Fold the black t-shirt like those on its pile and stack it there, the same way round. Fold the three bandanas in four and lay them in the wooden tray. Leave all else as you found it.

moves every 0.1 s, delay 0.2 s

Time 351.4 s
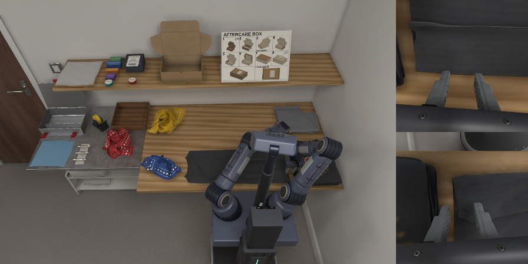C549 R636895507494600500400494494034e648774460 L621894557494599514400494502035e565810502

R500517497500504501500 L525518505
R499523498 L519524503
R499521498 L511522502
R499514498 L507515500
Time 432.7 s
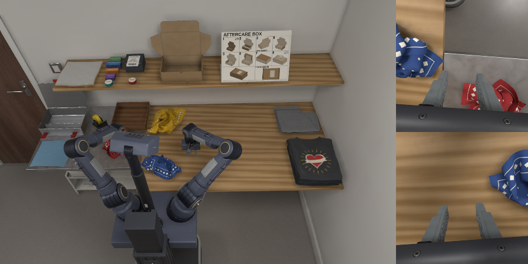C549 R481866524500600500400500501039e533784470 L376866530500600500400500501039e348770467

hold
hold
hold
hold
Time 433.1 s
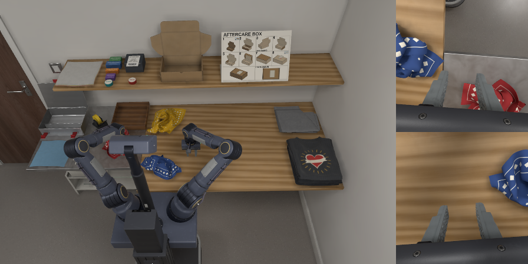C549 R481866524500600500400500501039e533784470 L376866530500600500400500501039e348770467

hold
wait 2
R502500499500498500500 L503499499500500501500
R505501499500495500500 L508499500501501502500
R509501499500492500500 L513500501501502503500
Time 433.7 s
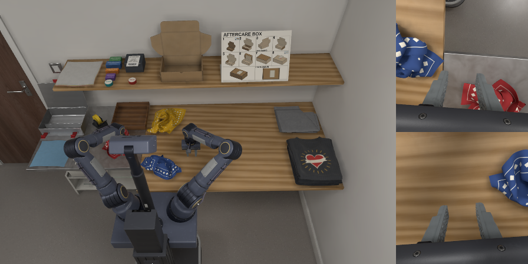C549 R481866524500600500400500501039e533784470 L376866530500600500400500501039e348770467

R512502499500488500500 L518500501501503504503
R515503500500485500500 L523501502501503506500
R516504500500483500500 L525501502502503507500
R516505499500483500500e511508494 L525501502502504507500
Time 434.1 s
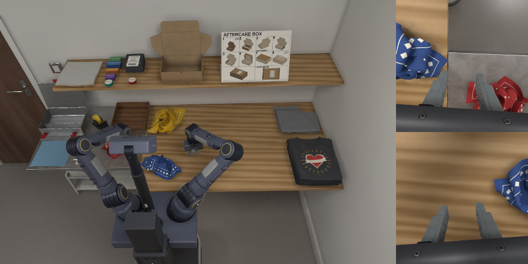C549 R486867524500600500401500486039e534785468 L383867531494600502400494504039e350770470

R515505499501482500497e512509495 L525501502502504507500
R514505499501482500500e511509496 L524502502502504506500
R513505499500482500500 L524503501502504506500
R511505499500483500500 L523503501502504507500
